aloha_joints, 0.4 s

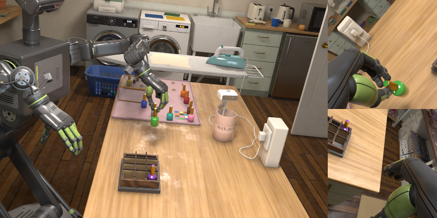R joints 141 86 -121 131 84 -73 39, 387 -313 1057, 0 0 -100, 99 15 0, 96, tips 15 -12 123, 21 106 124, 4 106 125, -13 107 122, -28 104 102. L joints 101 42 -88 115 61 -86 78, 506 140 1038, 6 1 -100, -99 -9 -6, 7, tips 15 -35 125, 24 -59 126, 6 -55 124, -10 -41 60, -21 -40 55. Torso joints 397. Base. Camera 969 -1081 1626, -30 86 -41, 92 38 11
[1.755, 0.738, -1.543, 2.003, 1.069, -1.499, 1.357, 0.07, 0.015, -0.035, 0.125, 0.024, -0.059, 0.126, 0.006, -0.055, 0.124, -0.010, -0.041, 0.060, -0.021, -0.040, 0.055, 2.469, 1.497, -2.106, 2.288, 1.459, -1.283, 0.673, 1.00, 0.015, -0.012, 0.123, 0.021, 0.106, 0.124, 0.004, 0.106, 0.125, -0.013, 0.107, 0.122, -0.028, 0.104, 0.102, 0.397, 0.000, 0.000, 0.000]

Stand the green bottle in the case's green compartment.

[1.734, 0.481, -1.536, 1.805, 1.066, -1.413, 1.270, 0.00, 0.017, -0.042, 0.122, 0.022, -0.053, 0.124, 0.007, -0.054, 0.124, -0.010, -0.041, 0.059, -0.021, -0.041, 0.054, 2.470, 1.499, -2.106, 2.289, 1.460, -1.283, 0.673, 1.00, 0.015, -0.012, 0.123, 0.021, 0.106, 0.124, 0.004, 0.106, 0.125, -0.013, 0.107, 0.122, -0.028, 0.104, 0.102, 0.397, 0.000, 0.000, 0.000]
